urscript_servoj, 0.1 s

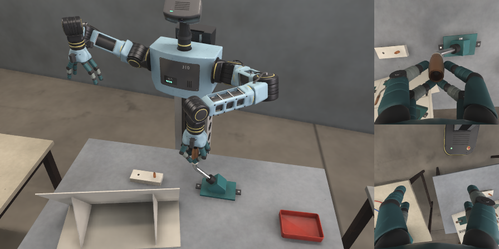R joints 152 70 -116 108 -60 115 129, 363 -333 326, 0 0 -100, 0 100 0, 112, tips 19 -66 131, 19 66 131, -19 66 131, -19 -66 131. L joints 115 43 -107 88 -72 91 138, 515 216 188, 0 -1 -100, -9 100 -1, 25, tips 19 20 130, 19 -21 131, -19 -8 127, -19 7 127. Torso joints 670. Base. Camera 1244 455 972, -73 -27 -63, -35 94 1
servoj([2.6575, 1.2199, -2.0301, 1.8763, -1.0500, 2.0066, 2.2591]) # right
rq_move(0) # right
set_thumb([0.019, -0.066, 0.131]) # right
set_index([0.019, 0.066, 0.131]) # right
set_middle([-0.019, 0.066, 0.131]) # right
set_ring([-0.019, -0.066, 0.131]) # right
servoj([2.0137, 0.7548, -1.8694, 1.5432, -1.2482, 1.5902, 2.4087]) # left
rq_move(198) # left
set_thumb([0.019, 0.020, 0.130]) # left
set_index([0.019, -0.021, 0.131]) # left
set_middle([-0.019, -0.008, 0.127]) # left
set_ring([-0.019, 0.007, 0.127]) # left
set_torso([0.670])
set_base([0.000, 0.000, 0.0000])

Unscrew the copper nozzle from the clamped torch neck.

servoj([2.6570, 1.2190, -2.0302, 1.8756, -1.0501, 2.0063, 2.2588]) # right
servoj([2.0117, 0.7536, -1.8680, 1.5418, -1.2490, 1.5913, 2.3895]) # left
rq_move(196) # left
set_thumb([0.019, 0.022, 0.130]) # left
set_index([0.019, -0.022, 0.130]) # left
set_middle([-0.019, -0.009, 0.126]) # left
set_ring([-0.019, 0.009, 0.126]) # left
set_base([0.000, 0.000, -0.0002])
